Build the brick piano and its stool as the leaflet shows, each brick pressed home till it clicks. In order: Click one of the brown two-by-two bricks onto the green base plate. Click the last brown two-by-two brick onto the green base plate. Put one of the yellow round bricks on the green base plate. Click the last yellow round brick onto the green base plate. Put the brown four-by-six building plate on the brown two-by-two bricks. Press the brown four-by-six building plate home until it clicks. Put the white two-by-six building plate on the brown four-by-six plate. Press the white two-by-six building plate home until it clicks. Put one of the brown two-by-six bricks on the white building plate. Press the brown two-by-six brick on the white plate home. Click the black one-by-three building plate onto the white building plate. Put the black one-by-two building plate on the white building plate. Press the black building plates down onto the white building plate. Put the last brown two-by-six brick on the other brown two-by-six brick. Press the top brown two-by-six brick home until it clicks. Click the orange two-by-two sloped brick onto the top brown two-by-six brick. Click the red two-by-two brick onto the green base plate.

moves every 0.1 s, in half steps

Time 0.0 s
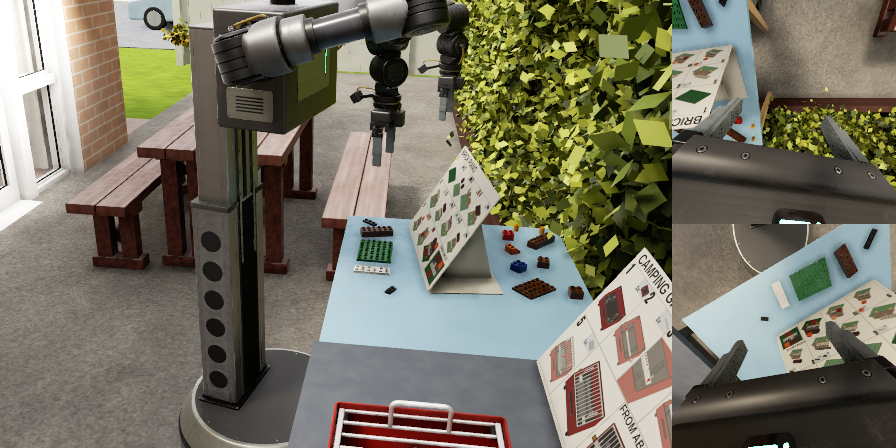C523 R534620635500600500533500595110e543525581 L590620751500600500533500595110e549520785

hold
R500506500 L500504500
R500520500e500520500 L500518500e500518500
R500536500e500536500 L500536500e500538500
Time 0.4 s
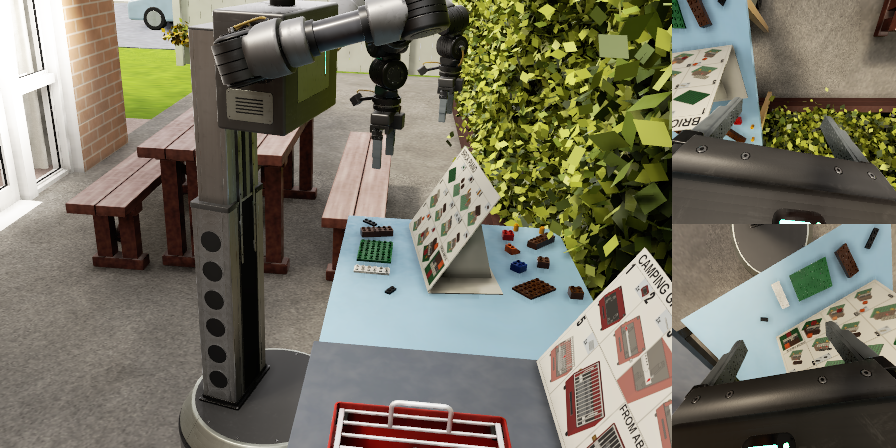C523 R534623635500600500533500594110e543526581 L590623751500600500533500595110e549521785

R500548500e500548500 L500550500e500550500
R500548500e500548500 L500550498e500550500
R500544498e498544498 L500542500e498546500
R500526498e498528498 L500526500e498530500
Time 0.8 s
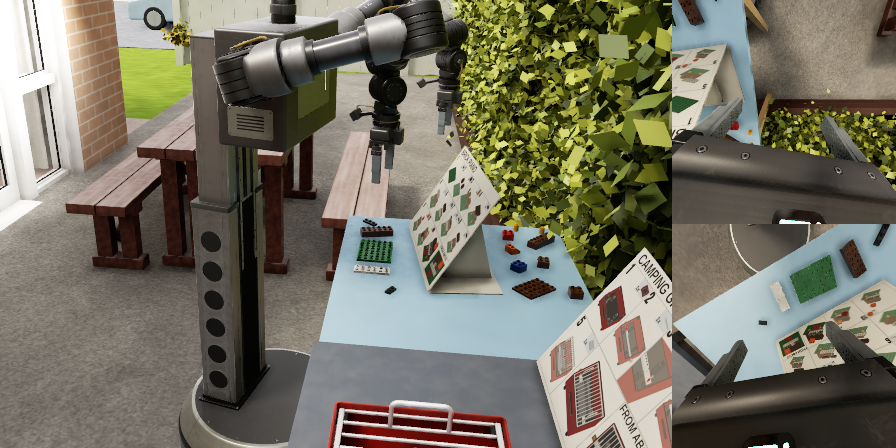C523 R534632635500600500533500594110e543536581 L590632751500600500533500595110e549531785

hold
R498500500
hold
hold
hold
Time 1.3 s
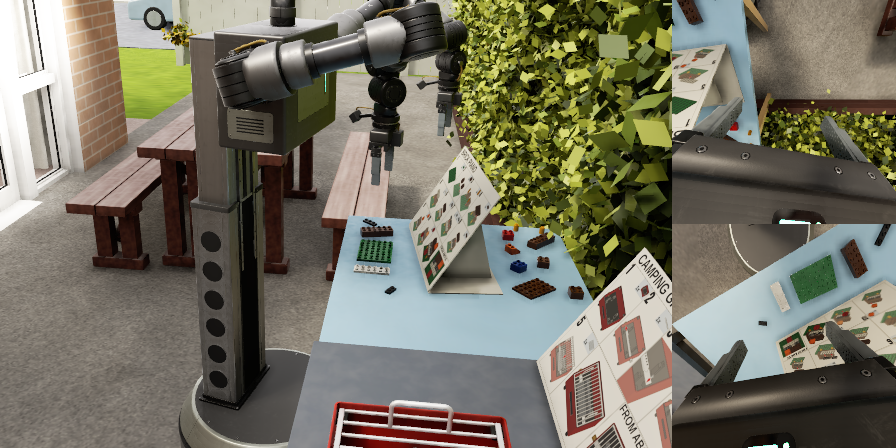C523 R534633635500600500533500594110e543537581 L591633751500600500533500595110e549532785

hold
L498498500
L496498502
L494496504500498500500
L495496508498498500500
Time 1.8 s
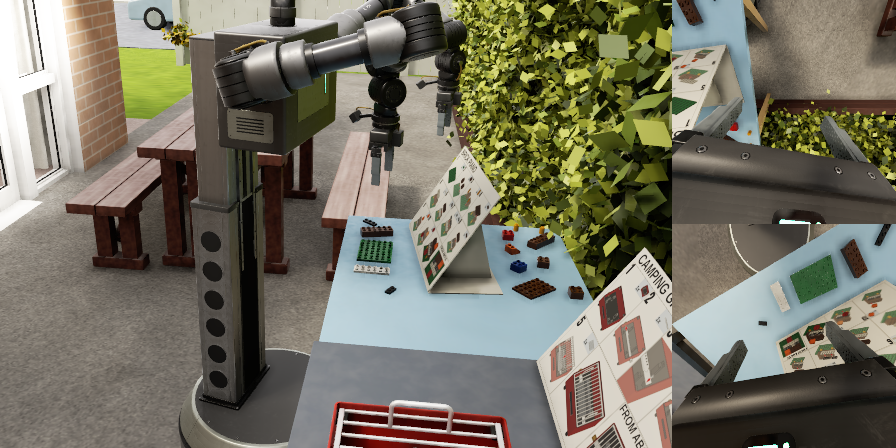C523 R534633635500600500533500594110e543537581 L590632751500600500532500595110e549532785

L493496511498498500500e485500511
L491496513498498500500e483500513
L489494513498496498500e479500515
L487494513496496498500e475504518
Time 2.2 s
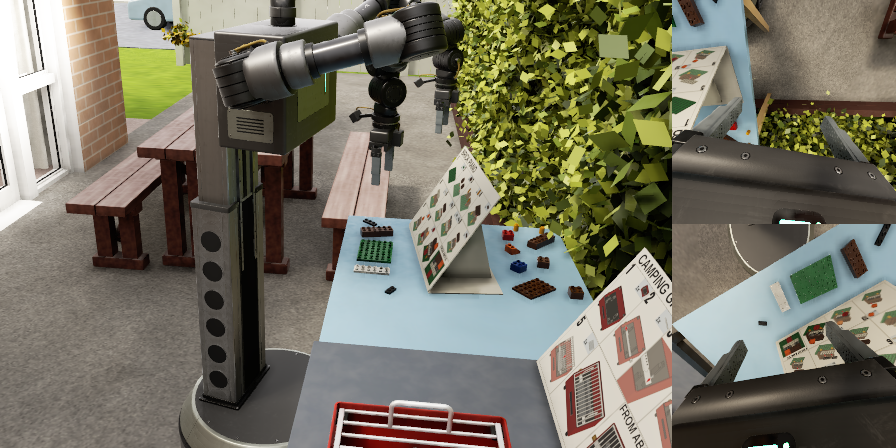C523 R534632635500600500533500594110e543537581 L588631754500600498531502595110e545532788

L485496513496496500500e473506520
L483498513494496500500e473510520
L483498513494496500500
L481500511494498500500
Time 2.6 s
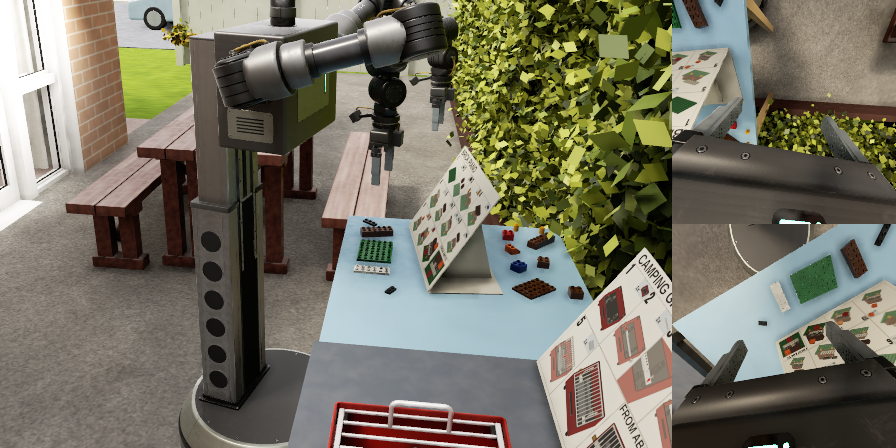C523 R534633635500600500533500594110e543537581 L585631756501600494528505596110e539534792

L480502507492498501500
L478504502490498501500
L478506498490498501500
L478508494488500503500e473530522
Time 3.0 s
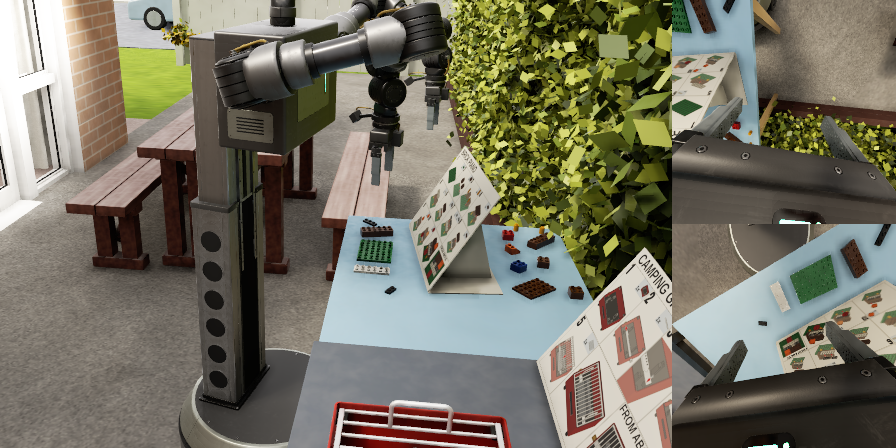C523 R534633635500600500533500594110e543537581 L581632757501599488527511596110e533539797

L477508488488502503500e475536522
L479510481486502501500e477542520
L480512475486504501500e481540517
L482512469484506501500e485546515
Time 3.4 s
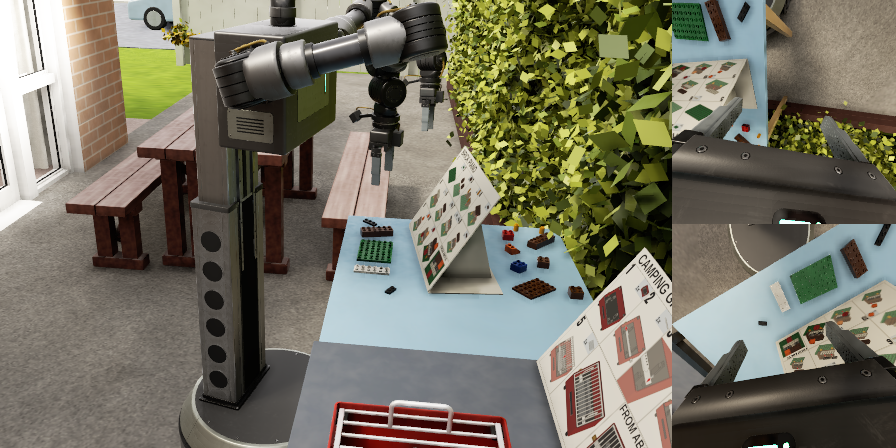C523 R534633635500600500533500594110e543537581 L577634754500598479528520594110e529546801

L483512463484510503500e493546513
L485510457484512501500e499550508
L487510453484514501500e504550504
L490508449486514501500e512550501
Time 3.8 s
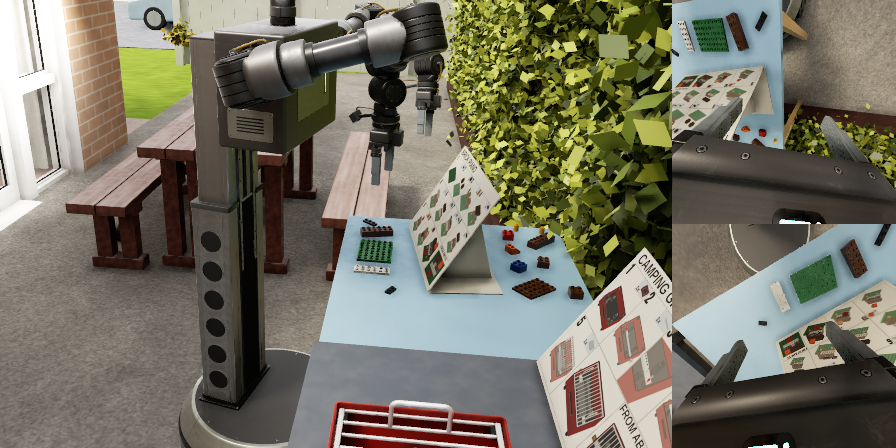C523 R534632635500600500533500594110e543537581 L574636746497595468535531588110e528556802

L490506445486516501500e518546497
L494500440486520499500e524540492
L494498440486522499500
L496494440488524499500
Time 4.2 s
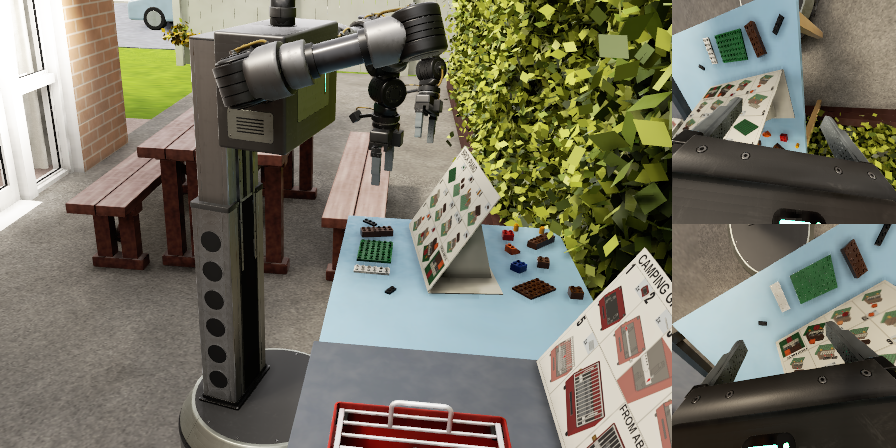C523 R534633635500600500533500594110e543537581 L573636736493592461545538581110e532564801

L496490442490524497500e535530484
Re500500500 L498488442492526497500e541520481
L498486446496526496500e541510477
L500478446496530494500e548504475
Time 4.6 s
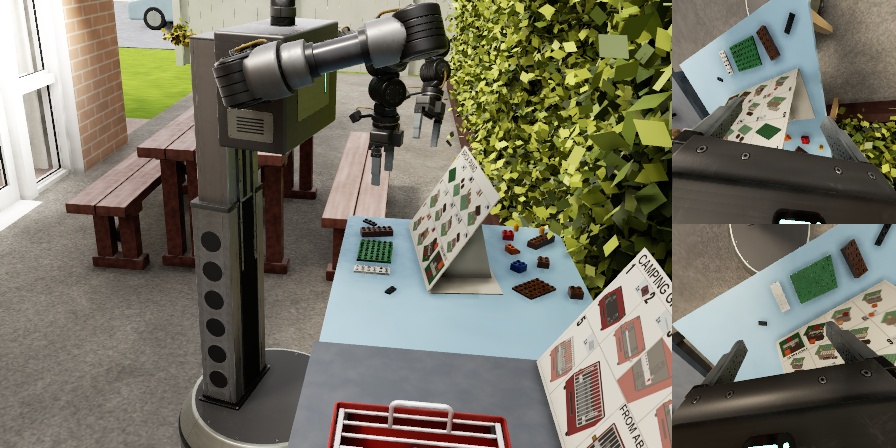C523 R534633635500600500533500594110e543537581 L572635724487589457558542569110e539569798

L500472448497532492500e550494472
L501474456501530492500e548486473
L502474466503526492500e544482475
L504472474505526492500e542474475
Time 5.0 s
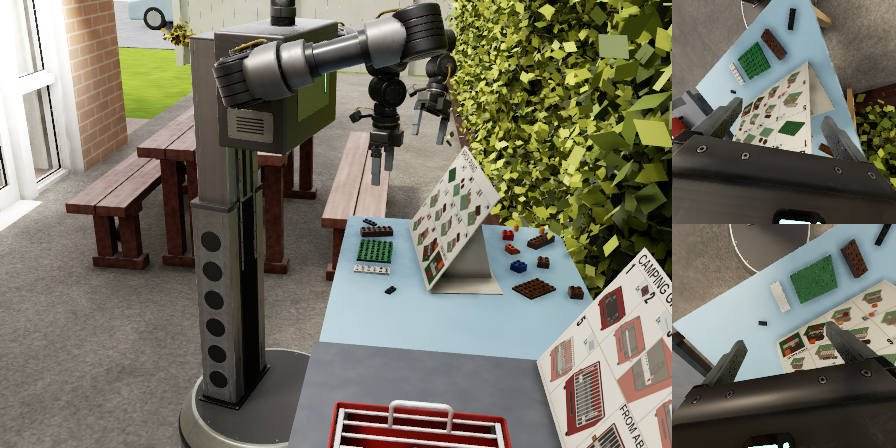C523 R534633635500600500533500594110e543537581 L573630715484590460574538556110e549567792

L503472480507526491500e538466471
L505470484509524489500e534460476
L505468490509522489500e526458476
L506468496511520491500e525456478
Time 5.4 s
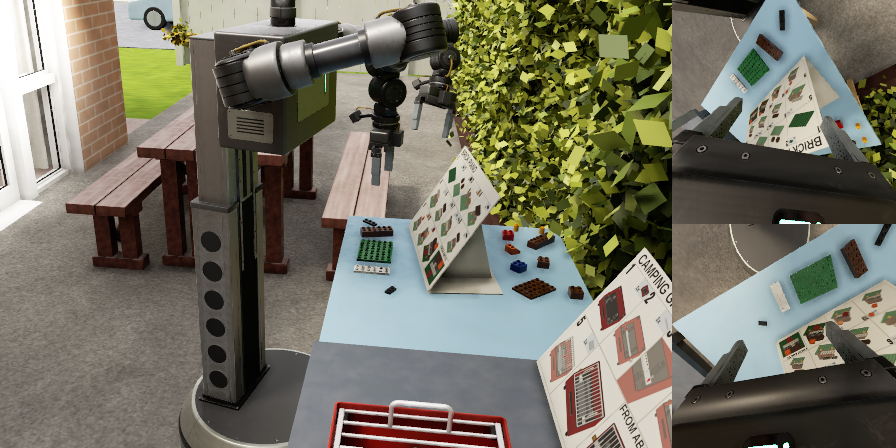C523 R534633635500600500533500594110e543537581 L574624712484593468584530544110e555559787

L506468502511518491500e520456475
L506470504511518489500e515452479
L507470508513516489500e511448481
L507468512513514489500e505448484
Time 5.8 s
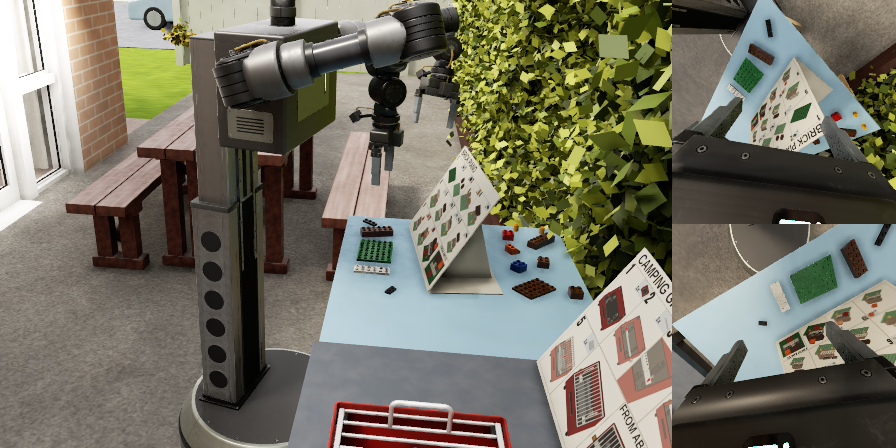C523 R534633635500600500533500594110e543537581 L575618713487597478591521536110e558550783

L507468516513512491500e501450486
L507468516513510491500e501454484
L507470518513508491500e497452486
L507472518513506491500e495456488
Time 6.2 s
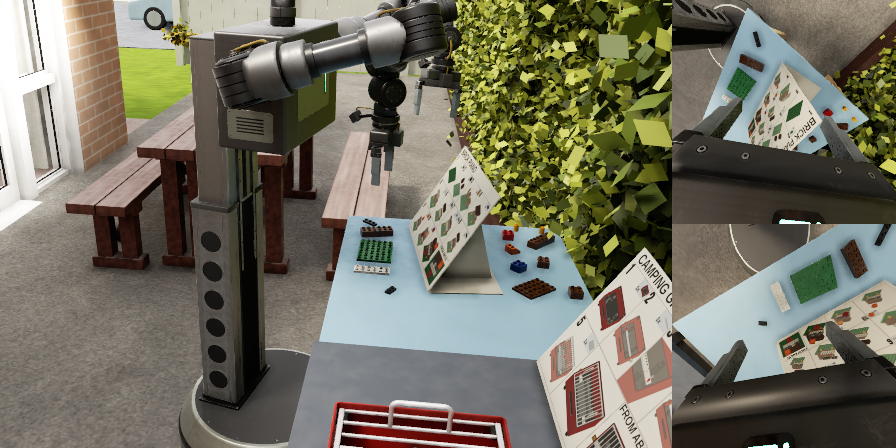C523 R534633635500600500533500594110e543537581 L576611716492599487595512530110e558540781

L505474518512504493500e493458488
L503476518512504493500e491464493
L503478516510504493500e491468493
L503480516508504495500e491472493
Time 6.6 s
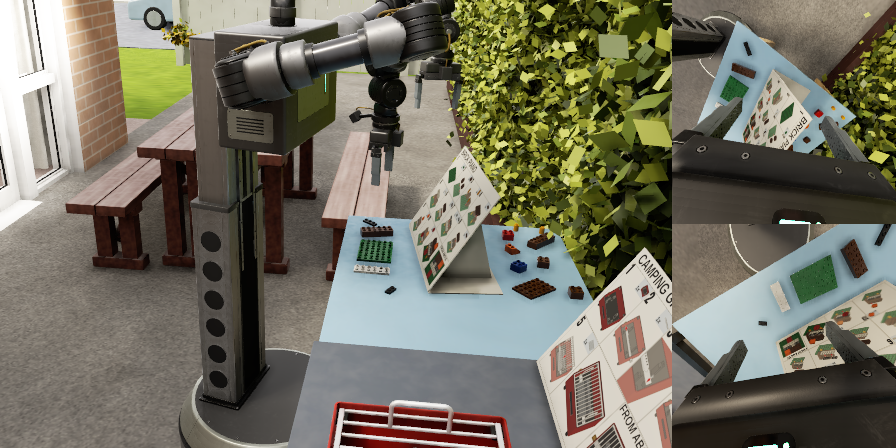C523 R534633635500600500533500594110e543537581 L577607719497600495596504528110e556533779

L503482514508502495500e492474495
L503486512e492480495
L503488510506500498500e494482496
L502490506504500498500
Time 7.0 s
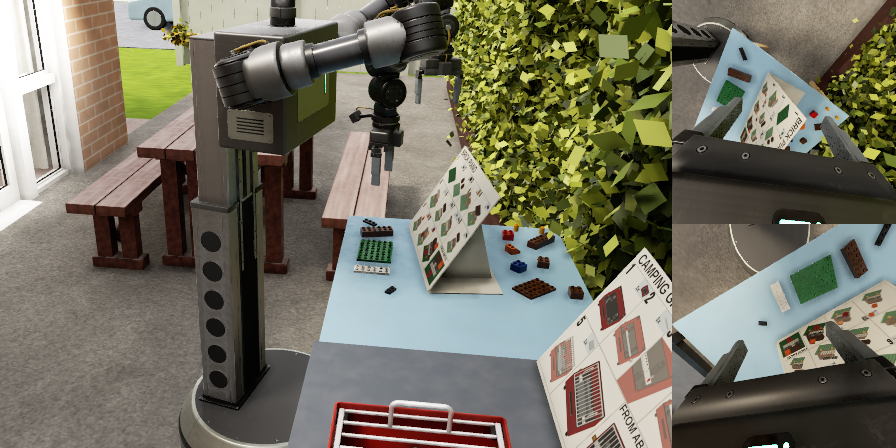C523 R534633635500600500533500594110e543537581 L578604722499600499596501527110e555529778

L500494504
hold
hold
hold
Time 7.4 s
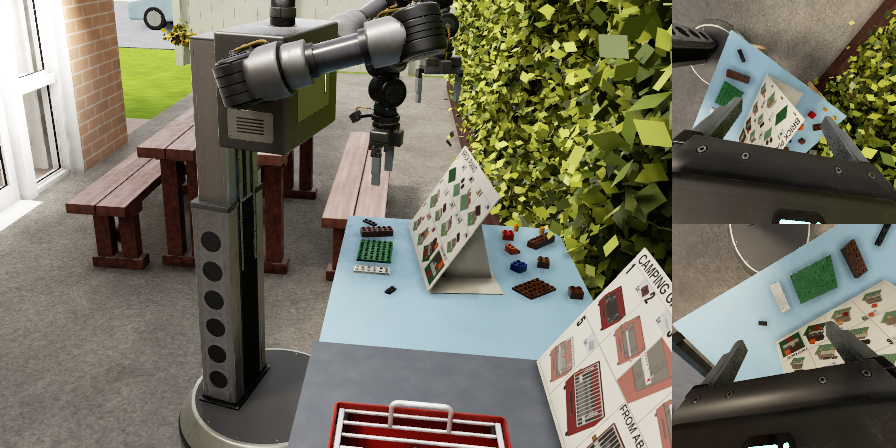C523 R534633635500600500533500594110e543537581 L578603722500600500596500527110e555528778

R500500500500542500500
R500500500500584500500
R500500500500606500500
R500500500500608500500
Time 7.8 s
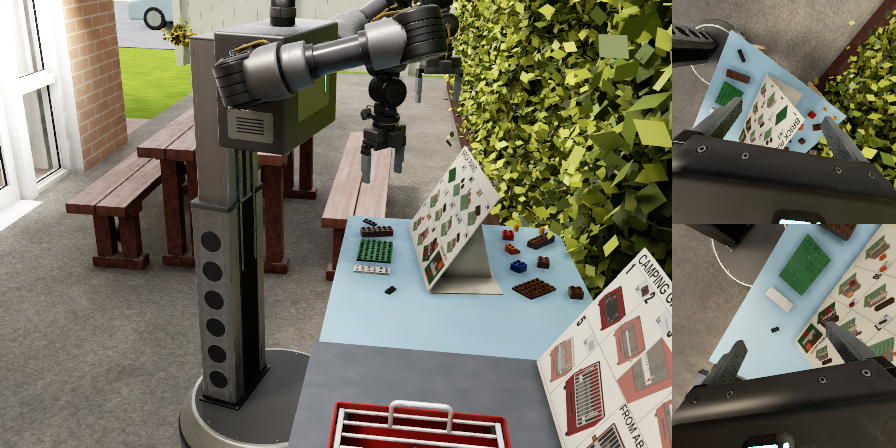C523 R534633635500600500577500564110e544538580 L578603722500600500596500527110e555528778

R500500500500608500500
R500500498500610500500e500502498
R500500500500610500500
R498500500500610500500
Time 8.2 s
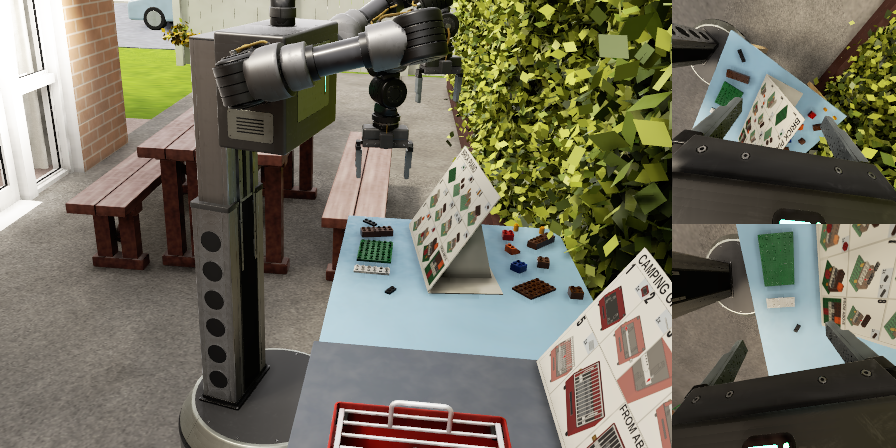C523 R534633635500600500600500494110e544539580 L578603722500600500596500527110e555528778

R498500500500610500500e500498500
R500500500500610498500e495476508
R500498500500610498500
R500498500500610500500
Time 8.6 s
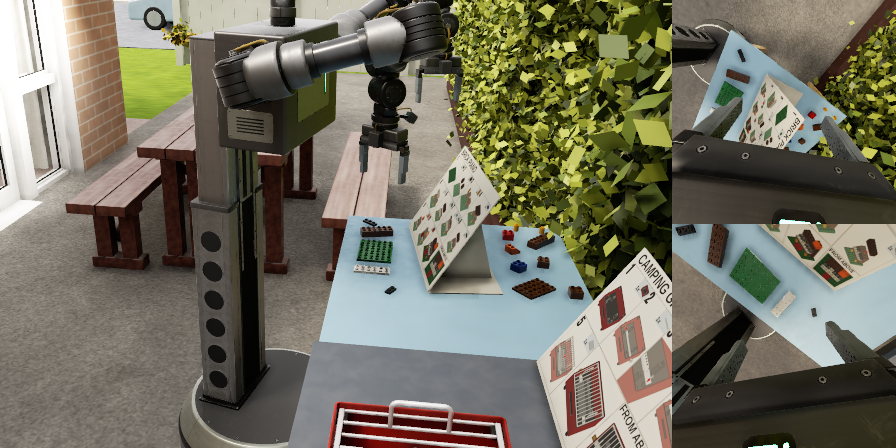C523 R534633635500600500569500427110e543537581 L578603722500600500596500527110e555528778

R500500500500608500500e502502496
R500500498500608500500
R500500498500610500500
R498500500500610500500
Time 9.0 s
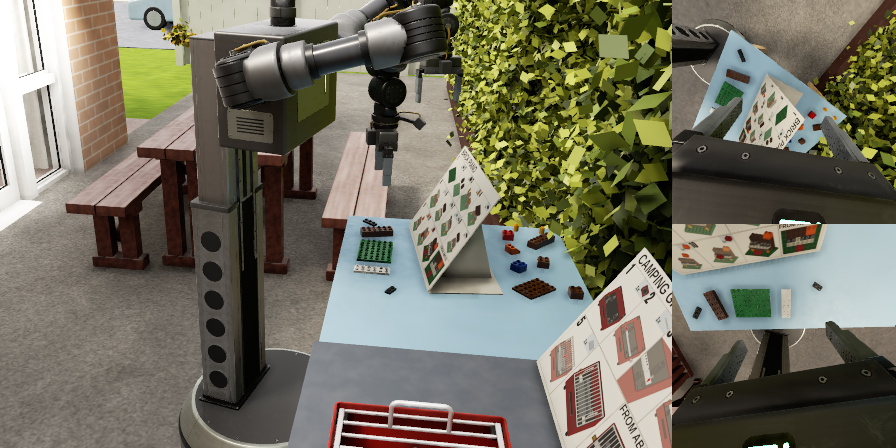C523 R534632635500600500501500400110e544538580 L578603722500600500596500527110e555528778

R498500500500610500500
R500500500500610500500e500502500
R500500500500610500500
R500500500500610500500
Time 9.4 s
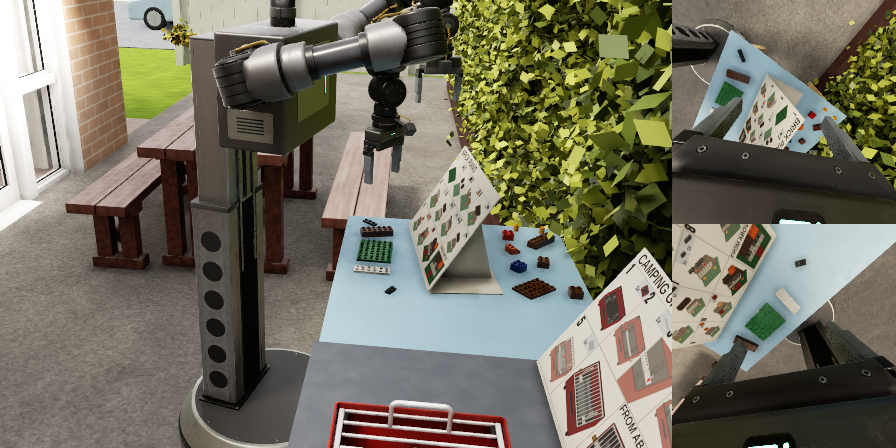C523 R534633635500600500432500427110e544539580 L578603722500600500596500527110e555528778

R500500500500608500500e500498500
R500500500500608500500e494478506
R500500500500610500500
R498500500500608500500
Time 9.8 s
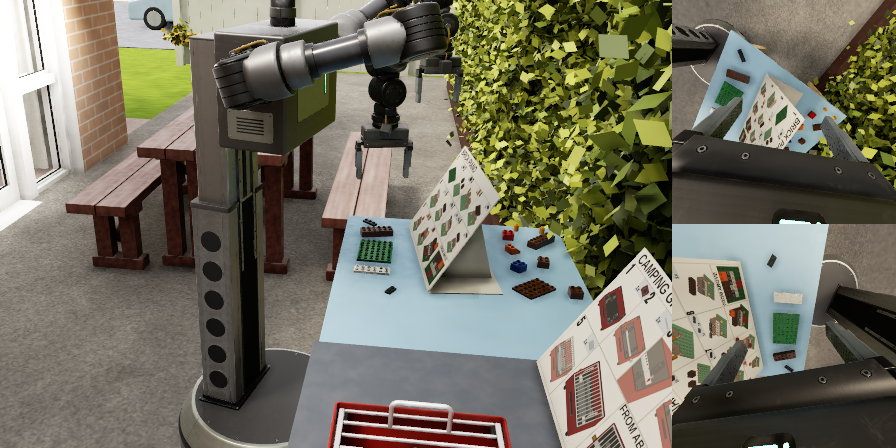C523 R534633635500600500400500493110e543537581 L578603722500600500596500527110e555528778

R500498500500610500500e502502498
R500500494500604500500
R496502468500576500500
R492502438500548500500
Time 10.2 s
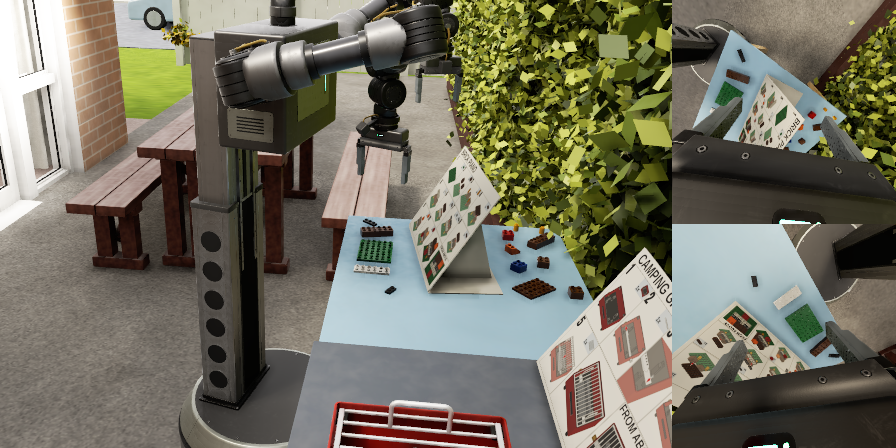C523 R533633631500600500415500552110e543538579 L578603723500600500596500527110e555528778

R490502408500534500500
R488504389500534500500e471496392
R486504381500534500500
R488502383500536500500
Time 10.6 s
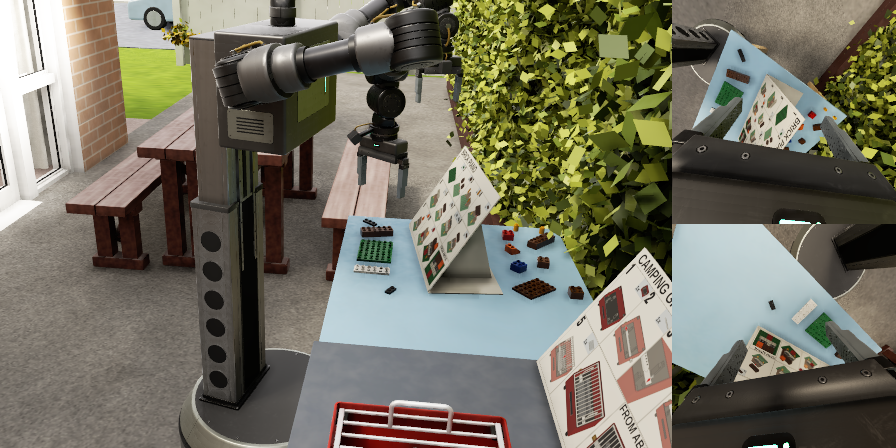C523 R531633610500600500429500571110e538538559 L578603722500600500596500527110e555528778

R486504385500536500500
R488504383500536500500
R488504383500536500500
R488504383500536500500
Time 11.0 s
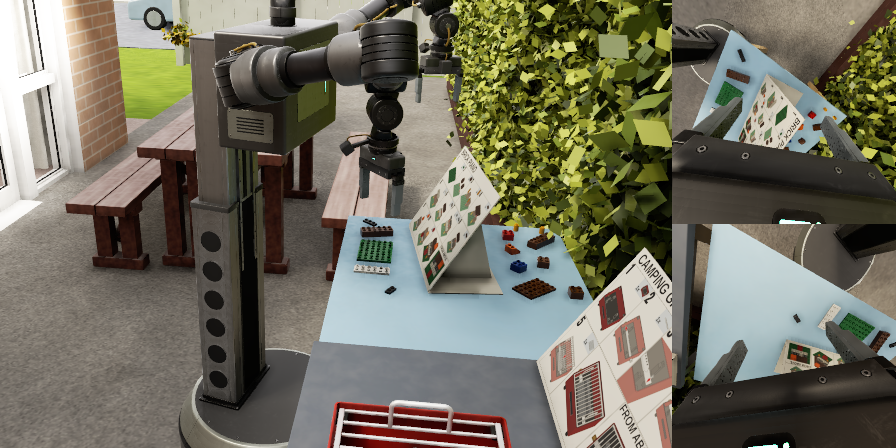C523 R529634587500600500449500586110e525540534 L578603722500600500596500527110e555528778

R486504383498536500500e407506398
R486504385498536500500e402506409
R489502393498534500500
R490502406500530500500
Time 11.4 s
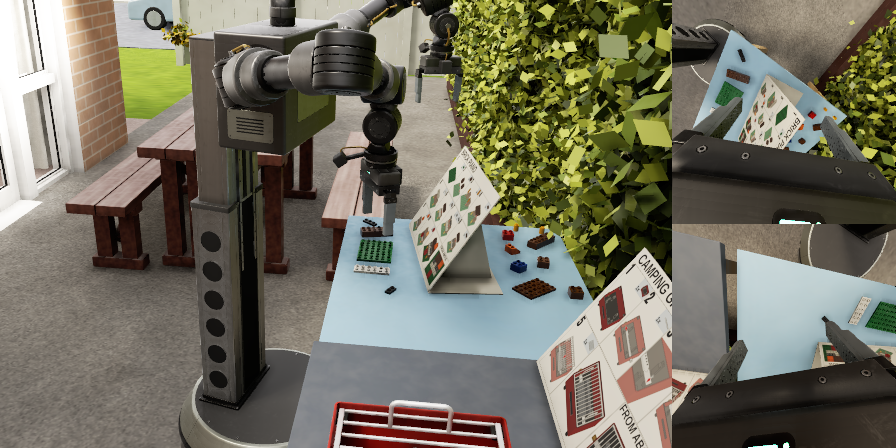C523 R527635565500600500471500596110e506542515 L578603722500600500596500527110e555528778

R491502428500522500500
R495502450500516500500
R498500472
hold
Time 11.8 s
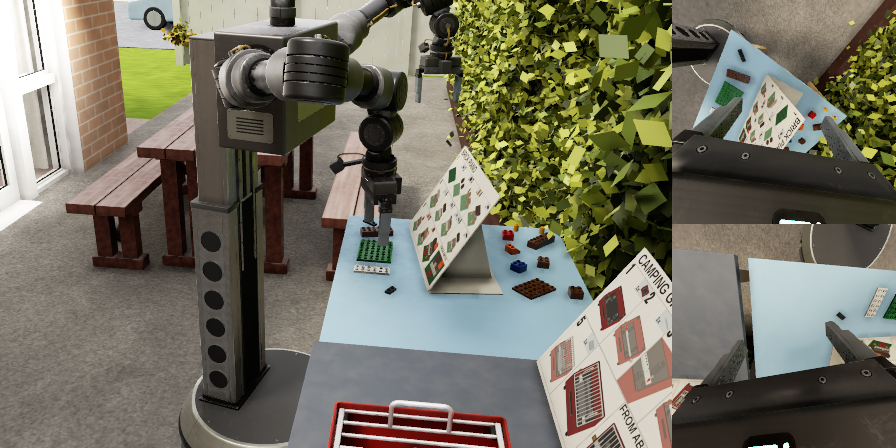C523 R526635555500600501480499598110e495545508 L578603722500600500596500527110e555528778

hold
hold
hold
B500500502
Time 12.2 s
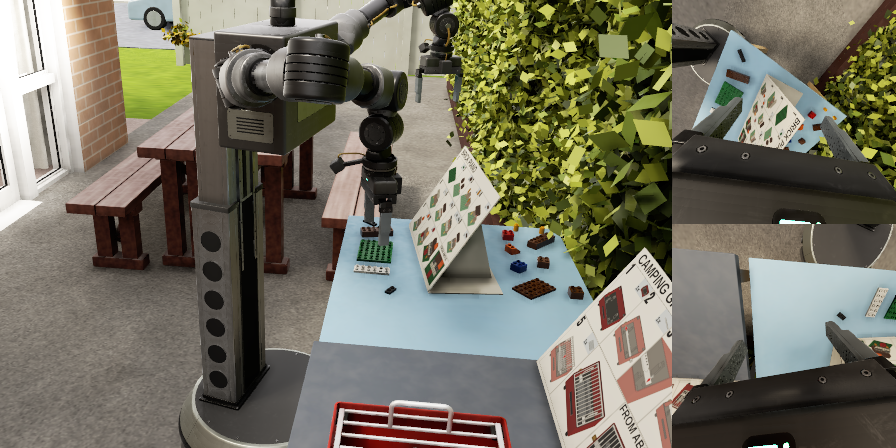C523 R526635555500600500480500598110e495544508 L578603722500600500596500527110e555528778

B500500507
B499500516
R500500502 B499500525
R500500504 L498500504 B498500534
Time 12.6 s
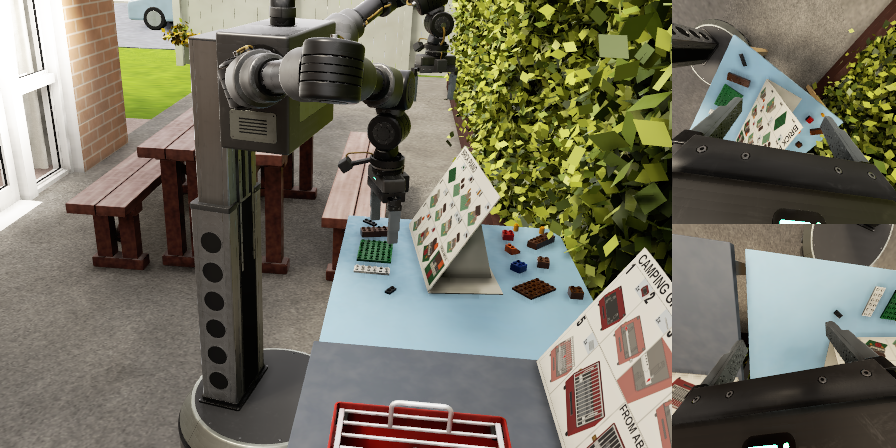C523 R531635559500600500475500597110e501545510 L574603729500600500595500533110e549528782

B498500541
B498500548
B498500555
R502500500 B497500561
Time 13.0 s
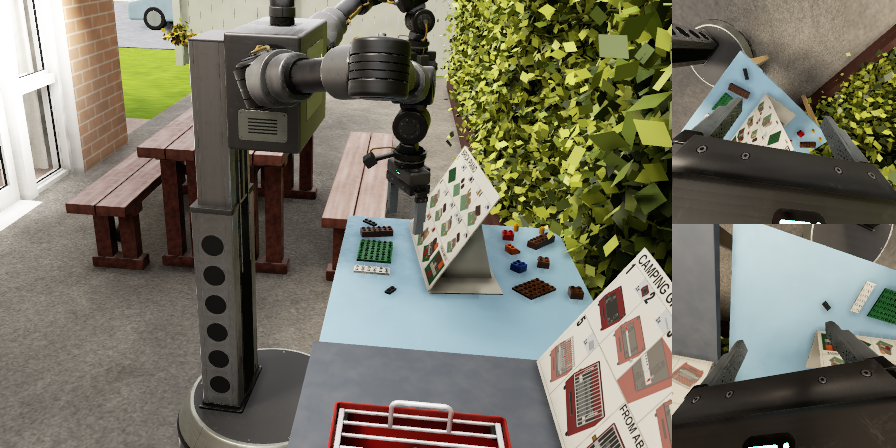C523 R544635572500600500461500592110e520545518 L561603746500600500589500546110e530528794

L498500502 B497500567
R500498502 B497500571
B496500576
R499498502 B496500579
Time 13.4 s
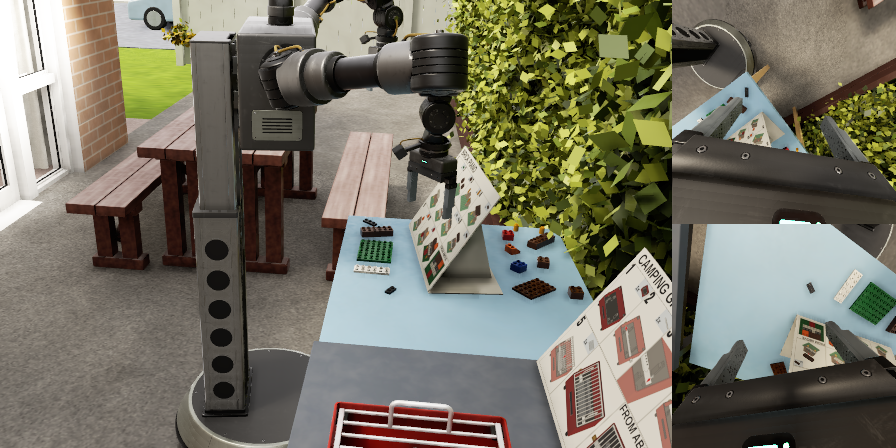C523 R559635593500600500442500581110e547545534 L538603767500600500576500564110e498528807

B496500582
B496500583
B496500583
B496500583
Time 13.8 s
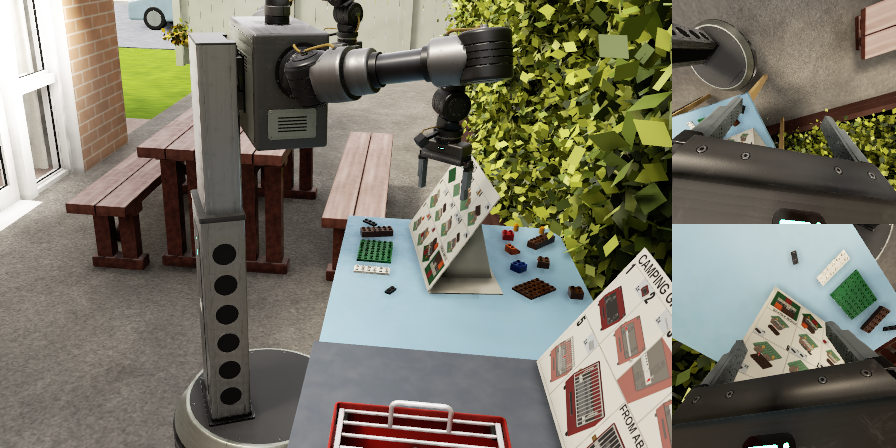C523 R570635621500600500423500564110e573544560 L507603783500600500558500581110e459528812

B496500583
B497500580
B497500577
B496500574
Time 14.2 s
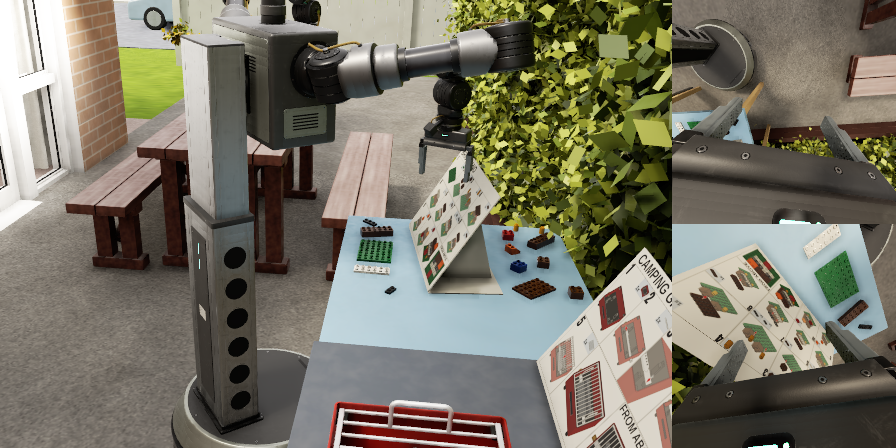C523 R575635649500600500410500544110e592544592 L474603792500600500537500593110e420528808

B496500568
B497500565
B497500559
B498500552
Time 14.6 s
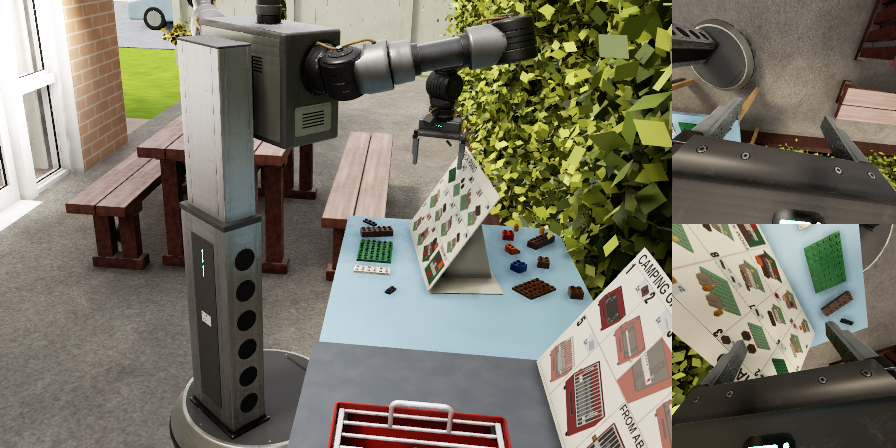C523 R573635671500600500404500527110e601544619 L448603793500600500519500598110e390528798

B498500544
R501502497 L503500501 B498500537
B498500528
R500500496 B499500520
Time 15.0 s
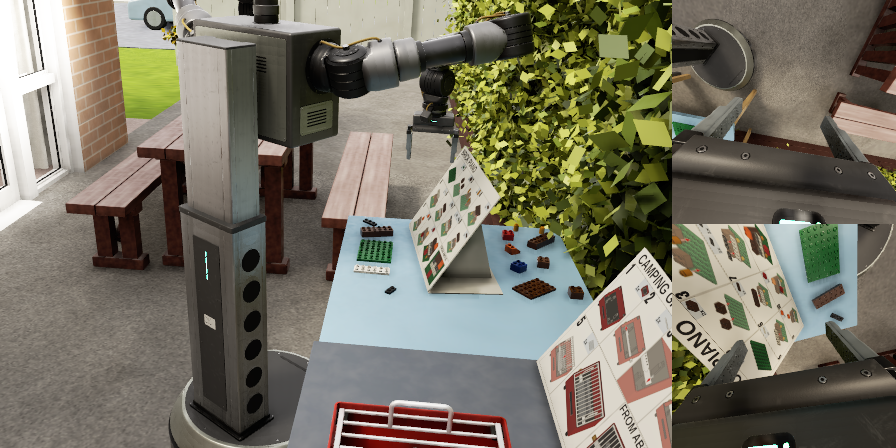C523 R570635682500600500401500517110e604545636 L433603791500600500509500600110e374528790

L504498498 B500500512
hold
hold
R502500499
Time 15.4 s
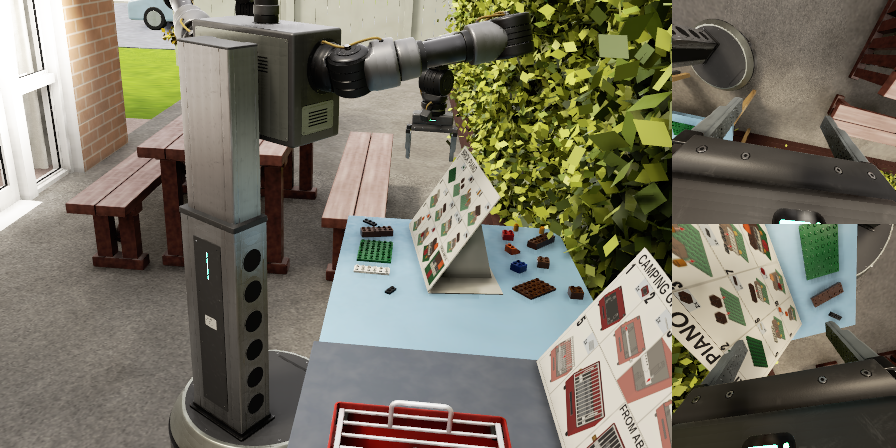C523 R570635684500600500401500516110e604545639 L432603791500600500508500600110e371528788

hold
hold
hold
hold
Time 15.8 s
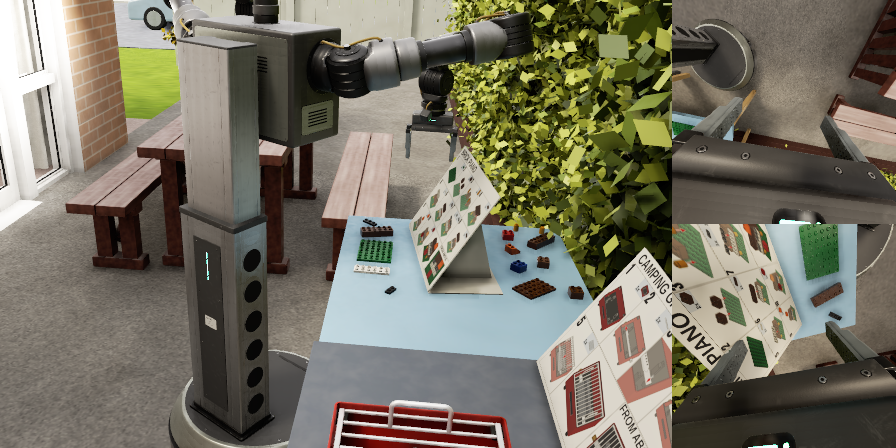C523 R570635684500600500401500516110e604545639 L432603791500600500508500600110e372528788

R524478489500506500500e496472471
R549456478500514500500e492456442
R570442471500518500500
R577446467500520500500e492476420
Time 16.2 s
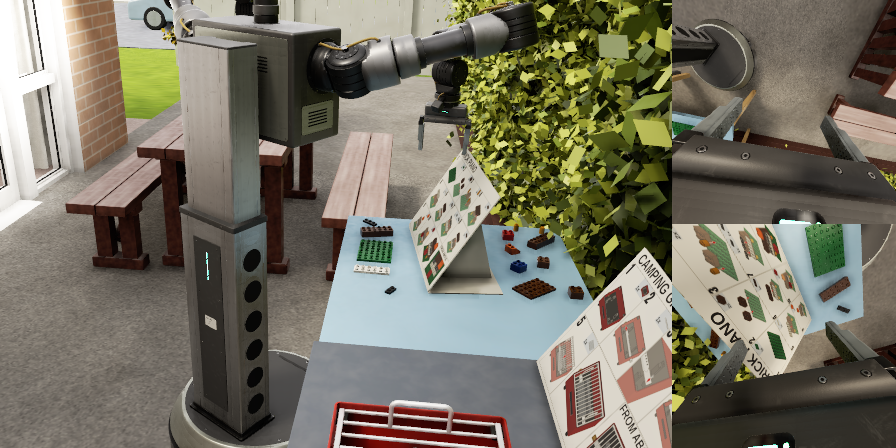C523 R580627680500600500403500524110e603539629 L432603791500600500508500600110e372528788

R584456467500526500500e489478428
R582470472500528500500e490484443
R570484479500526500500
R558494483499522498500
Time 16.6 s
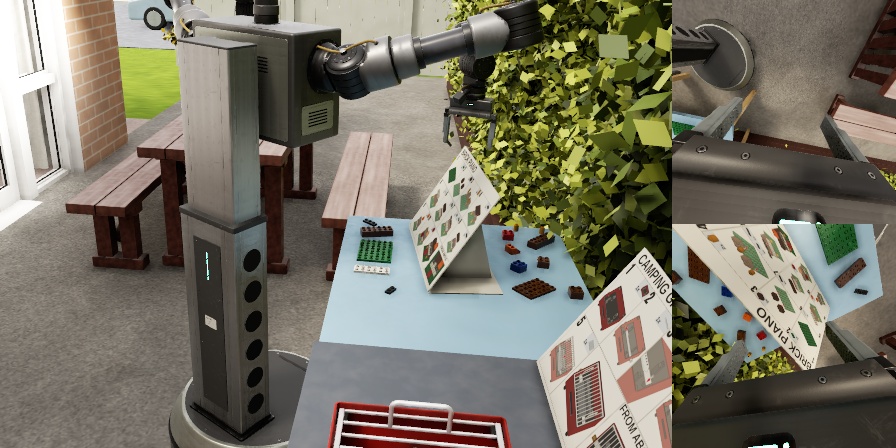C523 R595622675499600501409499541110e602536617 L432603791500600500508500600110e372528788

R567500478499524498500
R583504471499530498500
R584510468500528500500
R573516472500522500500
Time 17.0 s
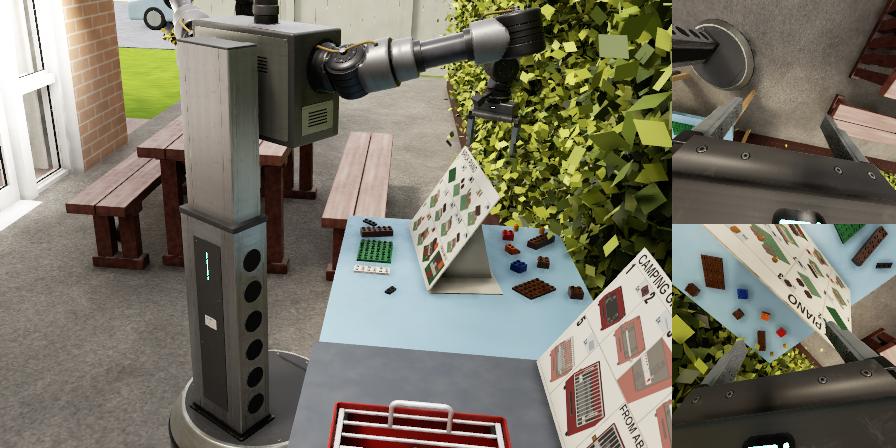C523 R610623669499600501418499557110e602540611 L432603791500600500508500600110e372528788

R561524475499518498500
R554532473499516498500e502514490
R550546471499508498500
R548560470499496498500
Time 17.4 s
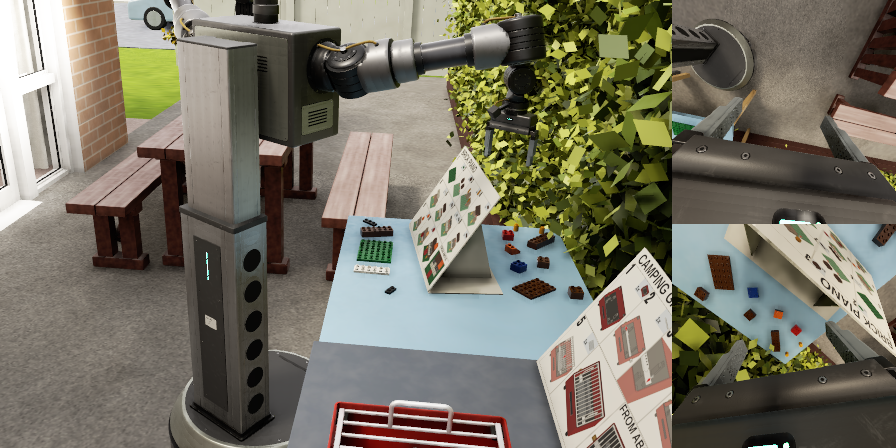C523 R621630664500600500423500563110e602543609 L432603791500600500508500600110e372528788

R541570470500488500500
R536574473502484499500
R532582474502482499500e506548495
R530588473501480497500e506556495
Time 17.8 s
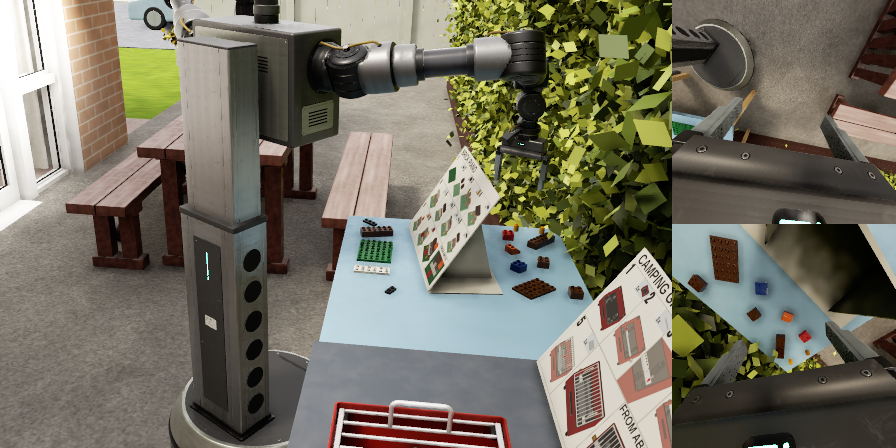C523 R629646659499600501416499554110e604551608 L432603791500600500508500600110e372528788

R530596473499476498500e507566497
R532594473499474498500e506560504
R532596473500474500500e504556509 Le498500501
R532596473502474499500e502556510
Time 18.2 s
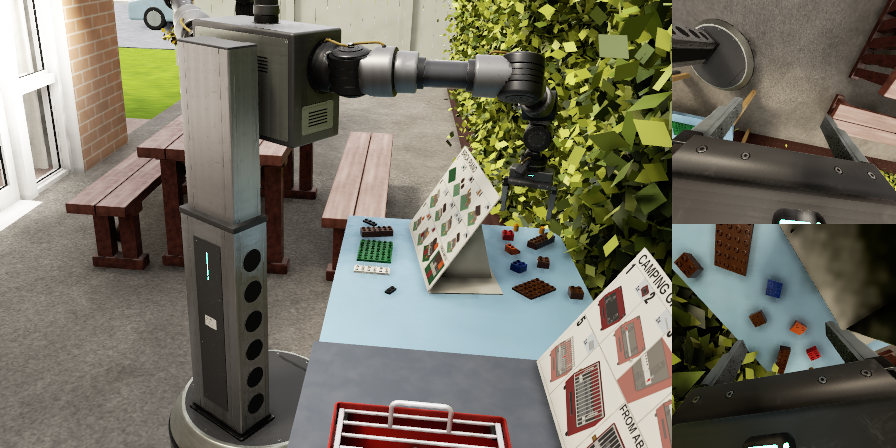C523 R635665653499600500408499539110e605563609 L432603791500600500508500600110e372528788

R530596473502476499500
R528594474502478499500
R523578479501480497500
R519562483499484498500
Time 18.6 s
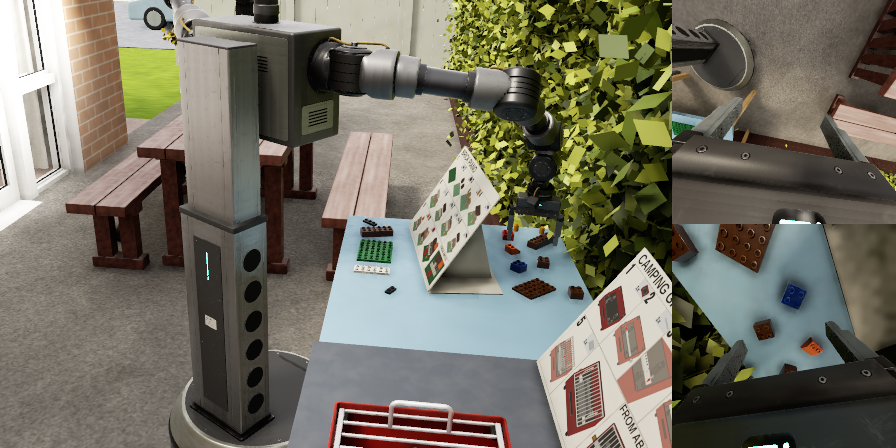C523 R640682648500600500403500525110e606573613 L432603791500600500508500600110e372528788

R511534491
hold
R500500500502500499500
hold
